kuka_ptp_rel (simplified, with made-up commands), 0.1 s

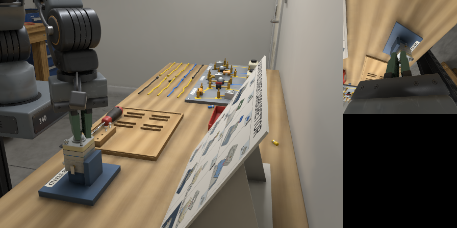R joints 39 30 97 -1 55 15, 428 -300 964, -2 1 -100, -80 -60 2, 8. Torso joints 504. Base. Camera 707 -832 1221, -18 92 -36, 98 20 1

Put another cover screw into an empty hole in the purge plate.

PTP_REL {A1 -0.09, A2 0.25, A3 -0.01, A4 -0.30, A5 -0.26, A6 0.30}
GRIP(7.0)
